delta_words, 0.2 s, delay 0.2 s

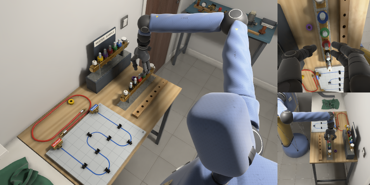R 92 934 1020, -1 100 -3, 70 -1 -71, 44, tips 0 -34 176, 15 33 178, -15 33 177. Camera 1118, 7 75 66, 100 -9 0

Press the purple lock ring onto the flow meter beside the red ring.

R left 15 up 5 away 55 tipaway 1 ccw 36 open 1i500500500m500501501
